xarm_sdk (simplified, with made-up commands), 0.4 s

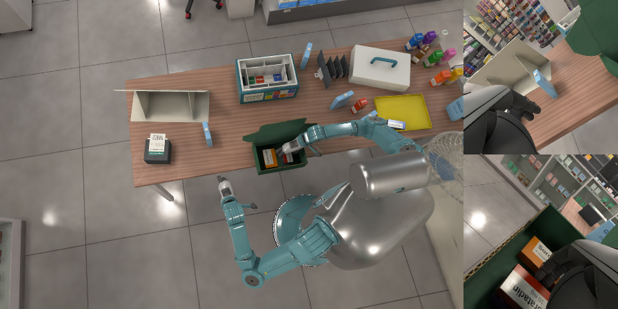R 413 -16 817, 0 0 -100, 45 89 0, 53, tips 15 12 124, 21 80 126, 4 80 126. L 418 361 981, 8 -3 -100, -96 26 -8, 96, tips 15 12 123, 21 -106 124, 4 -106 125. Base. Camera 221 487 2278, 23 -18 -96, -60 -80 0
right.set_servo_cartesian([413.0, -16.2, 817.0, -179.8, 0.0, 153.1])
right.set_gripper_position(466)
right.move_thumb(15.1, 12.2, 124.4)
right.move_index(21.2, 79.7, 125.6)
right.move_middle(3.7, 80.0, 125.8)
left.set_servo_cartesian([418.2, 360.6, 981.0, -175.4, -0.4, -105.1])
left.set_gripper_position(850)
left.move_thumb(15.0, 12.2, 123.0)
left.move_index(21.4, -105.8, 124.2)
left.move_middle(3.7, -106.2, 125.3)
base.move(0.0, 0.0, 0.0)

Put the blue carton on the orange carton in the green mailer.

right.set_servo_cartesian([413.1, -16.1, 823.2, -179.8, 0.0, 153.1])
right.set_gripper_position(463)
right.move_thumb(15.2, 12.7, 124.4)
right.move_index(21.2, 80.6, 125.6)
right.move_middle(3.7, 80.8, 125.7)
left.set_servo_cartesian([418.3, 360.7, 980.8, -175.4, -0.4, -105.1])
left.move_thumb(15.0, 12.2, 123.1)
left.move_index(21.1, -105.3, 124.4)
left.move_middle(3.7, -106.4, 125.3)
base.move(0.0, 0.2, 0.0)
